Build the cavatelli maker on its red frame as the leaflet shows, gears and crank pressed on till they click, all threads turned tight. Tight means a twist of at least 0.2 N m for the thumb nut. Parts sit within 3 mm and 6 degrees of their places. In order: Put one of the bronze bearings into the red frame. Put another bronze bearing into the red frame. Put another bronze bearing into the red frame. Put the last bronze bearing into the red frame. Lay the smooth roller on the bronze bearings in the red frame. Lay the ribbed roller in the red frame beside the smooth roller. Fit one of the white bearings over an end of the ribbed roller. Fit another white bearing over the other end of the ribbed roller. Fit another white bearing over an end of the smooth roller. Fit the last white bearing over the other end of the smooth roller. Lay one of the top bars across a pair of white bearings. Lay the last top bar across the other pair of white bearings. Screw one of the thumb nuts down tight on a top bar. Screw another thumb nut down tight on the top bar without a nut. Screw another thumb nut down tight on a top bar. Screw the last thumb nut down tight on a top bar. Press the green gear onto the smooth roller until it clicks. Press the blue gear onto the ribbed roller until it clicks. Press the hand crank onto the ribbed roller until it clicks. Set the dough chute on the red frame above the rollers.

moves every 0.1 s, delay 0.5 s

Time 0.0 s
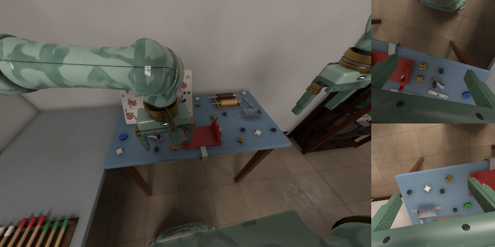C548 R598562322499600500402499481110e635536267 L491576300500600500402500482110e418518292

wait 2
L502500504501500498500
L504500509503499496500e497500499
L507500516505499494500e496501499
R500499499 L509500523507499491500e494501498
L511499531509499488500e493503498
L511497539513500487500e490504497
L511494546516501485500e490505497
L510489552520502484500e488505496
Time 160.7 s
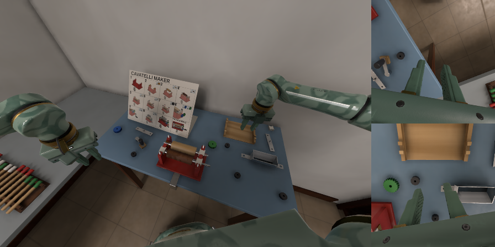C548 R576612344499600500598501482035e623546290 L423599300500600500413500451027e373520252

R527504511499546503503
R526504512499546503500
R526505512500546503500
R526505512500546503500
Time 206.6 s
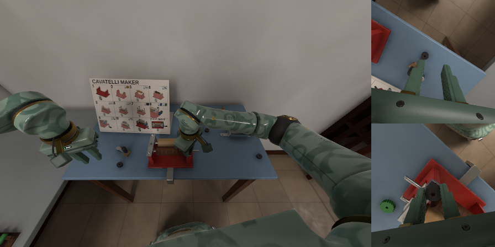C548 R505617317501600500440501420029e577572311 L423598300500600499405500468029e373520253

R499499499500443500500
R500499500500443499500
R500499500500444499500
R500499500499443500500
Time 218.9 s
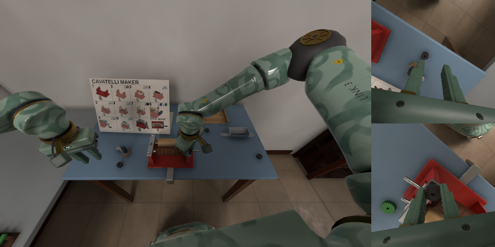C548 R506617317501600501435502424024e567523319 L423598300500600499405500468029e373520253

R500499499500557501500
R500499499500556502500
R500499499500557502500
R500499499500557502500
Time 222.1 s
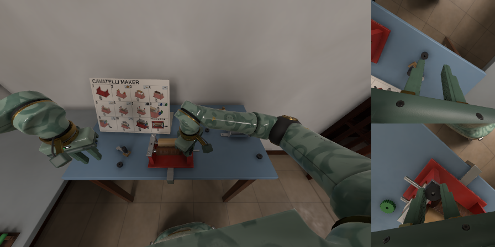C548 R506617317501600501438501421024e577572311 L423598300500600499405500468029e373520253

R500500500500500500500
hold
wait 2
R501500500500495500510
R501500500500475500500
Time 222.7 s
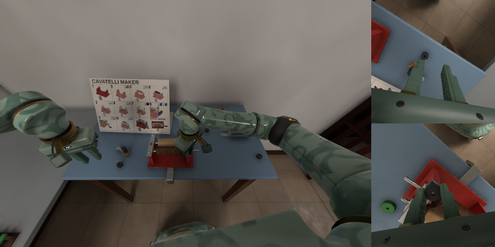C548 R505617316501600501438501422024e577573310 L423598300500600499405500468029e373520253

R502499500500454499500
R502499499500445499500
R500499499500443500500e503475510
R499499499500443500500
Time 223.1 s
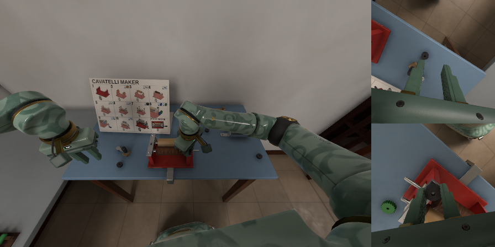C548 R505617317501600501438501422027e576573310 L423598300500600499405500468029e373520253

R500499500500443499500
R500499499499444499500
R500499499499444499500
R500499499500443500500
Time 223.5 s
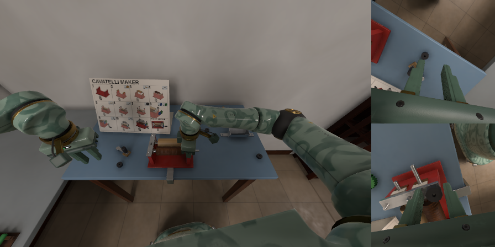C548 R506617317501600501498501400034e578567313 L423598300500600499405500468029e373520253

R500499500500443500500
R500499500500443500500
R500499500500443500500
R500500499500443500500
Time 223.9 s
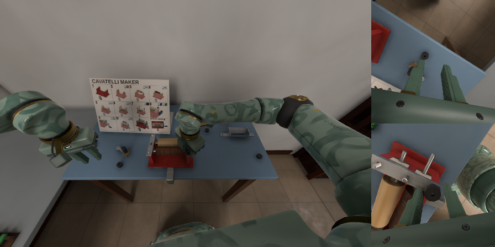C548 R506617316501600501573499432034e578558316 L423598300500600499405500468029e373520253

R500499499500443499500
R500499499500443499500
R499499500500443500500
R500499500500443500500
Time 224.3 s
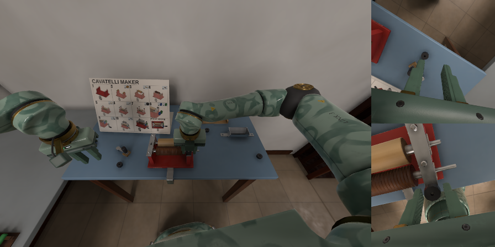C548 R506617317501600501600499509034e577550318 L423598300500600499405500468029e373520253

R500499499500444500500
R500500499500444500500
R500500500500443499500
R500499500500443499500
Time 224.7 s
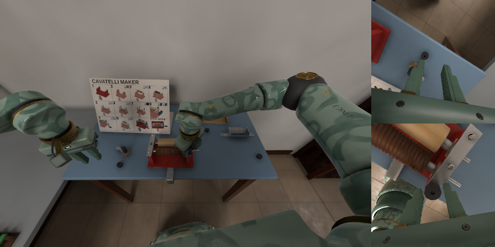C548 R506617316501600501560498580034e576543319 L423598300500600499405500468029e373520253

R500499499500443500500
R500499499500443500500
R500499499500443500500
R500499500500443500500
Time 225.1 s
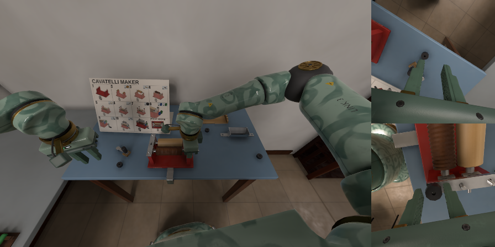C548 R506617317501600501481499598034e574537320 L423598300500600499405500468029e373520253

R500500500500443499500
R500500500501444499500
R500499499501444500500
R500499499500443500500
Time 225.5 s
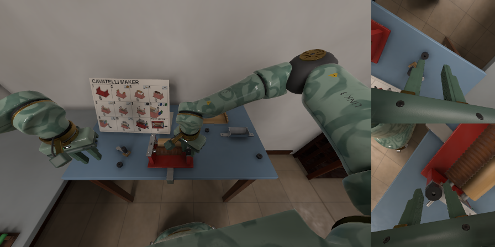C548 R506617317501600501414500551034e572531320 L423598300500600499405500468029e373520253

R500499500500447499500
R500500500500466499500
hold
hold
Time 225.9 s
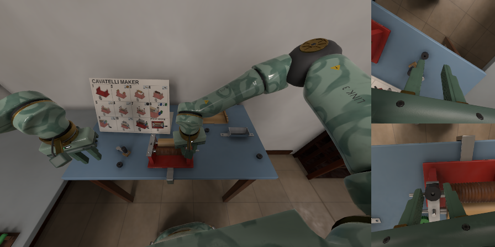C548 R506617317501600501402502481034e569526320 L423598300500600499405500468029e373520253

hold
R500499500500500500466
hold
R499499499500500501500
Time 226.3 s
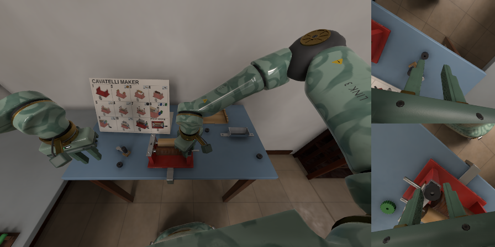C548 R506617317502600501439502421034e567523319 L423598300500600499405500468029e373520253

hold
R499499499500512501500
R500499499500533501500
R500499499500549501500
R500499499500553501500
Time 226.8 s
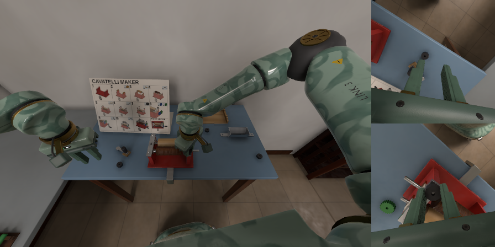C548 R506617317502600501439502421024e566523319 L423598300500600499405500468029e373520253

R500499499500553501500
R500499499500554501500
R500499499500555501500
R500499499500555501500
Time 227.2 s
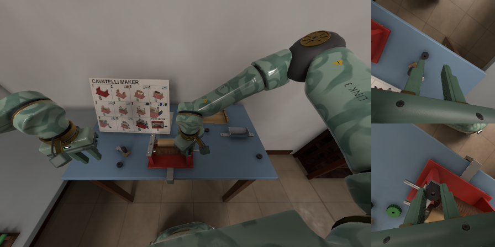C548 R506617317501600501423502436024e567524319 L423598300500600499405500468029e373520253

R500499499500554501500
R500499499500554501500
R500499499500554502500
R501499499500555502500
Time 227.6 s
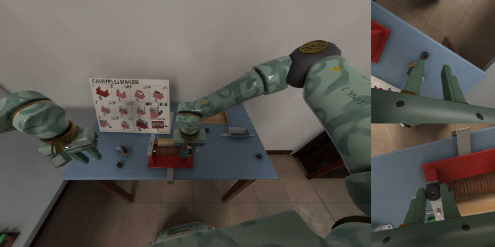C548 R506617317502600501400502508024e569528320 L423598300500600499405500468029e373520253

R501499499500554501500
R501499499500554501500
R501499499500555500500
R501499499500554500500
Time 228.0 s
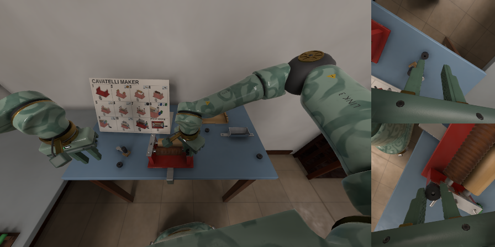C548 R506617317502600501437501577024e572533320 L423598300500600499405500468029e373520253

R501499499500554500500
R501499499500554501500
R501499499500554501500
R501499499500554501500
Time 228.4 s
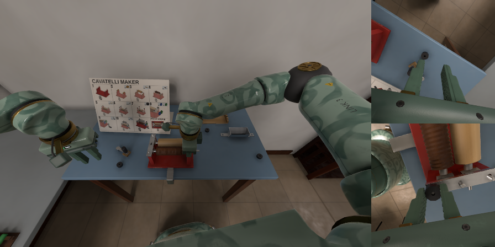C548 R506617317501600501511499599024e574538320 L423598300500600499405500468029e373520253

R501499499500554500500
R501499499500554501500e504520495
R501499499500554501500
R502499499500554501500
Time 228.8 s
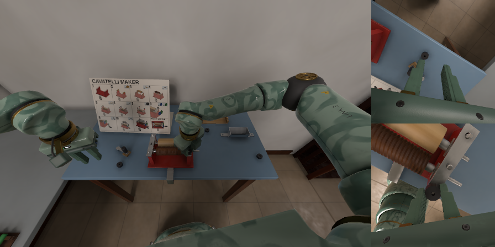C548 R506617317501600501579499562024e576545319 L423598300500600499405500468029e373520253

R502499499500554501500
R502499500500555501500
R502499500500554501500
R502499500501554501500
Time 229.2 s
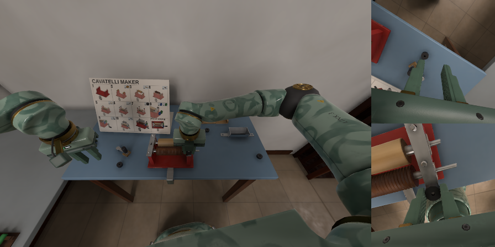C548 R506617317501600501599499487024e577552317 L423598300500600499405500468029e373520253

R502499500501554501500
R502499500501554501500
R502500500501554501500
R502499501500553500500e497522490
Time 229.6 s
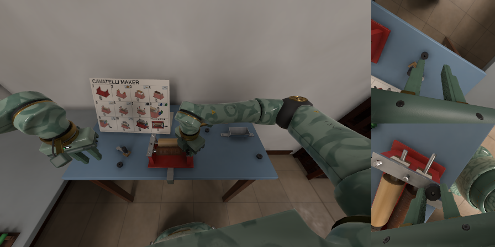C548 R506617317501600501559500420024e578559315 L423599300500600499405500468029e373520253

R503499501500538500500
R503499502500518500500
hold
hold
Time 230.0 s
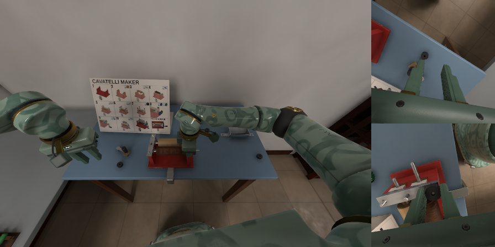C548 R506617316501600501485501401024e578567313 L423598300500600499405500468029e373520253

hold
R501500500500500500500
hold
hold
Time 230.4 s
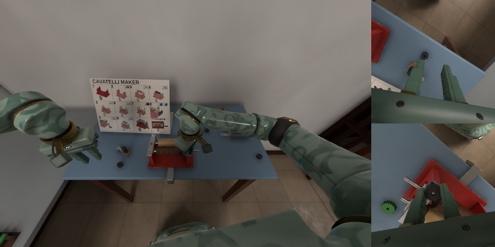C548 R506617317501600500437501423024e577574310 L423599300500600499405500468029e373520253

hold
R500500500
hold
hold
hold
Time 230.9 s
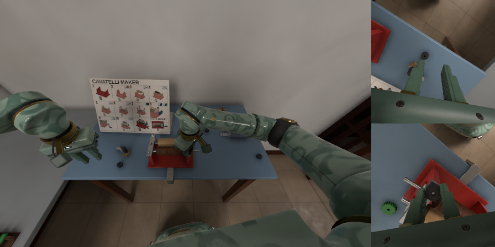C548 R505617316501600500436501423024e577574310 L423599300500600499405500468029e373520253

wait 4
R500500500500500500512
hold
hold
hold
R500499499 L500500500500498500500
R501495500 L500506503500489500500
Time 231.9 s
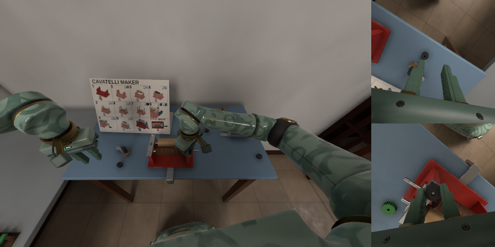C548 R505617317501600500436500423024e576574310 L423598300500600499405500468029e373520253

R502490501501498500500 L500512507500477500500
R502488501501480500500 L499515508500466500500
R501488500500459499500 L499514507499458500504
R500488500499447499500 L500513506500455500500
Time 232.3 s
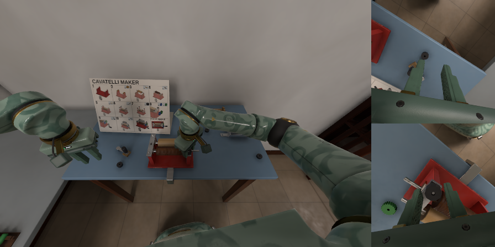C548 R505617317501600500436500423036e576574310 L423599300500600499405500468029e373520253

R500489499499444500500 L500512506500454500500
R500491499500443500500e503471510 L500512507500454500500
R500491499500446500500 L500513507500454500505
R505485501500459500500 L499513507500454500500
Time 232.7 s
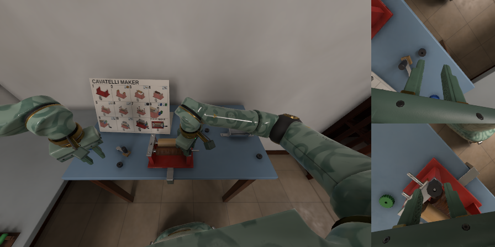C548 R506614317501600501452501412036e577571311 L423604303500600499424500435032e373523255

R511478502500474500500 L499512506500454500500
R521480504500474500500 L500512506500454500500e503509506
R531488506500465500500 L500513506500454500504
R536494508500460500500 L500513506500455500500
